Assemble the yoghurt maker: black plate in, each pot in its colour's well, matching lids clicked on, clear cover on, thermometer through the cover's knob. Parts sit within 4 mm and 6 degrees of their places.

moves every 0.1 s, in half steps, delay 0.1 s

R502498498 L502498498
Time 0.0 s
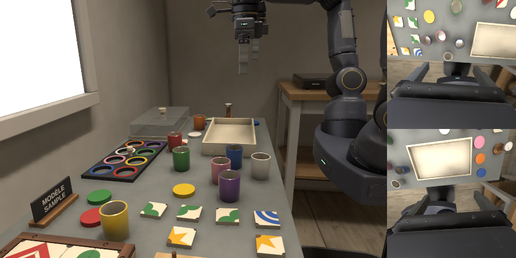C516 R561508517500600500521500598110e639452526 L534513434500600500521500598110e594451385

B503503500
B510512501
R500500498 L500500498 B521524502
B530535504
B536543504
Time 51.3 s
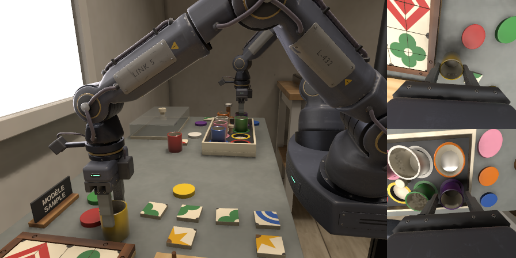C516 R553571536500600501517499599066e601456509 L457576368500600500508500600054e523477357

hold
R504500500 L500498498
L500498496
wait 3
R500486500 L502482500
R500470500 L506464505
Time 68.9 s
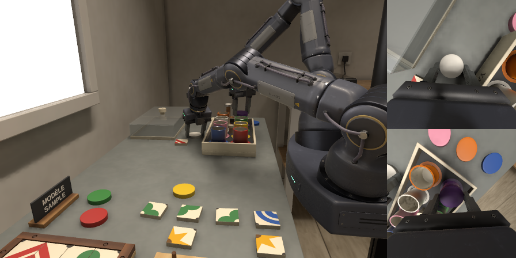C516 R553568537498600503588500548061e602454505 L500587526489593535595500531059e535511435

hold
hold
R500494498
R500480498
R502466496
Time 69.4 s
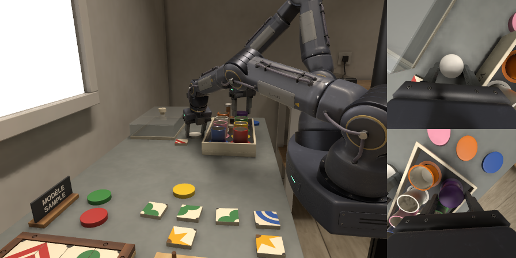C516 R553568537498600503588500548067e602454505 L500587526489593535595500531059e535511435

hold
hold
hold
R500500498500500500479
hold
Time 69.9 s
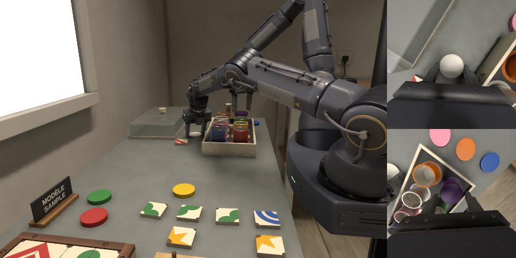C516 R553564536498600503588500548067e604453504 L500587526489593535595500531059e535511435

hold
R502498498
hold
hold
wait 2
R502510498
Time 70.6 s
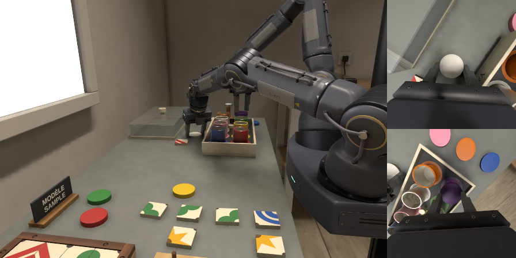C516 R553564536498600503588500548046e604453504 L500587526489593535595500531059e535511435

R502522498
R502526498
R500526498 L500498498
R500526498 L500488500
R500524498 L500472500
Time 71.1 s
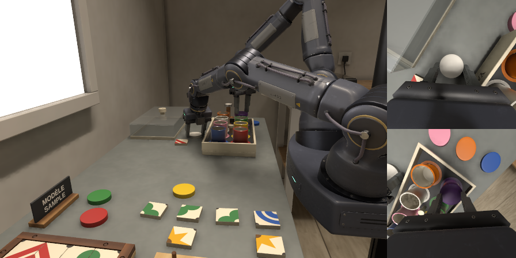C516 R553565536498600503588500548046e603454505 L501586525489593535595500531059e535511435

R500510498 L502442500
R500494498500500500531 L506422499
R500480504 L514404498
R501468514 L529404493
R499472544500496502500 L556422488492500499500
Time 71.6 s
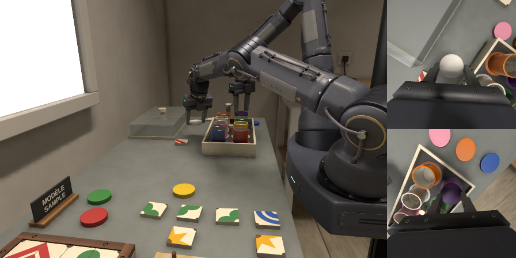C516 R553562538499600503587500548055e605453504 L503567525489593535595500531059e538500432

R498486578498494500500 L580452484484500496500
R496510598498492498500 L594482486483500494500e532470505
R493528600498492498500 L594494486487500495500
R495554588498494498500 L584502485488500495500
R497572570 L566504487490500497500
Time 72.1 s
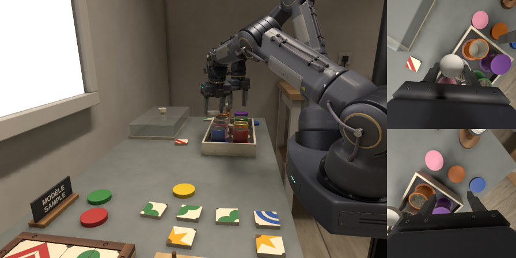C516 R551566560500600500584500554077e594460514 L524561522492597524595500531059e546490433

R499578544500498500500 L539504490492500497500
R500564520 L517502496
R500540504
R500516498
hold
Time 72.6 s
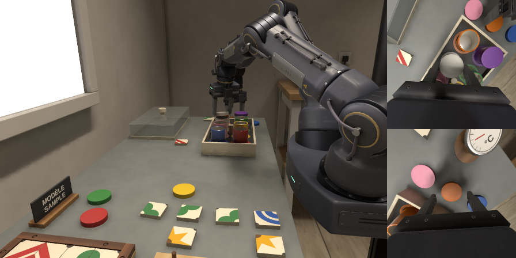C516 R551581567500600500584500554077e587467522 L529562521494598520595500531059e548489434

hold
R502498498
hold
R502502498 L502500496
R502514498 L502504496
R502528496 L500508496
R502532496 L501510494
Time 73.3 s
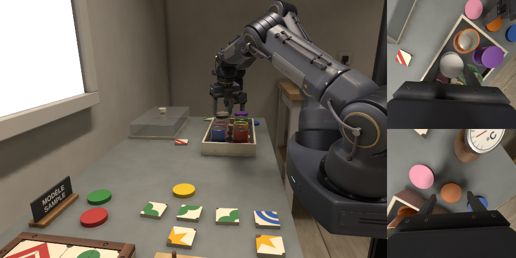C516 R551584567500600500584500554077e585469523 L529563521494598520595500531059e547489433

R500528496500500500478 L503508490502500500500
R500514498 L503506492510500503500
L503506494515500506500
L500508496519500506500
R502498498 L500508498519500506510
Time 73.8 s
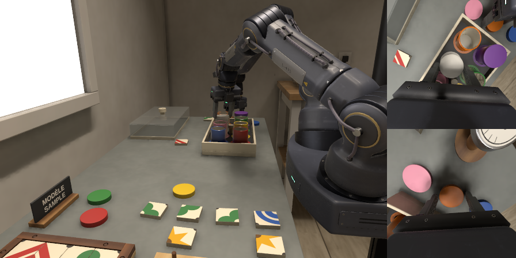C516 R551588566500600500584500554059e584470525 L530566520491595529595500531059e546485429

L500504498514500503508
hold
R500498498500500500495 L502498498502500500500
hold
hold
